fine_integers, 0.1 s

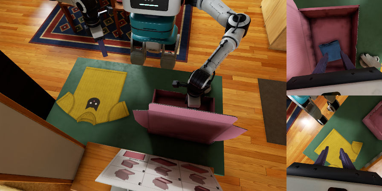R 409 -190 272, 0 0 -100, 82 57 0, 48. L 576 287 116, 0 0 -100, -99 -11 0, 51. Base. Camera 968 180 903, -46 -15 -87, -22 97 -5
40948,-19028,27183,-14560,-27836,-9,4815,57623,28697,11644,-23364,20928,-9,5146,0,0,0

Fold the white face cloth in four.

40958,-19001,27194,-14560,-27849,-8,4815,55046,29602,13214,-23985,20363,25,5146,-1,-1,0
